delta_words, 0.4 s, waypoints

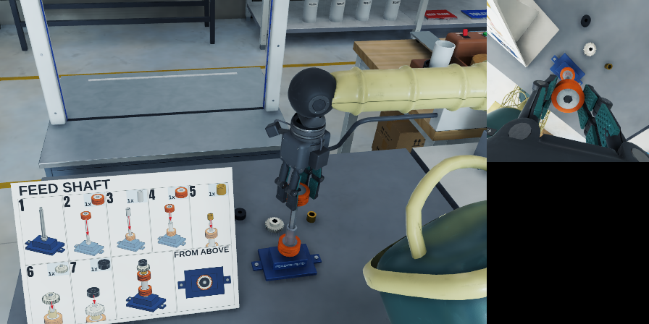R 138 627 719, 0 100 0, 78 0 63, 47. Base. Camera 850, 3 61 79, 100 -4 0

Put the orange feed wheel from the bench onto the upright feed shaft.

R down 28 close 10 B500500500
